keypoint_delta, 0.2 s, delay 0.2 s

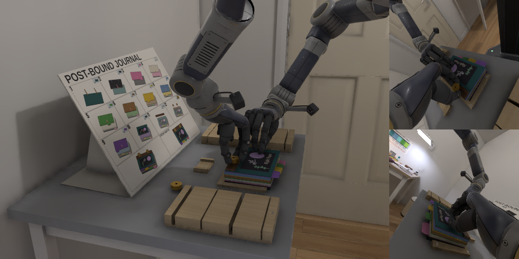R 152 359 845, -33 70 -63, -33 -71 -62, 11, tips 15 35 123, 24 61 125, 6 61 126, -10 40 66, -21 39 60. L 81 357 790, 1 100 0, -74 1 -68, 17, tips 15 -30 124, 24 -61 126, 6 -63 125, -10 -43 56, -22 -42 51. Base. Camera 414, -1 34 94, 100 3 0

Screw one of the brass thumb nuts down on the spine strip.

R500509500512525524489479482t500467502i500500500m500500500r500500499l501500500 L498500501494501494507501506t500505500i500495500m500495500r500500500l500500500 B500500500
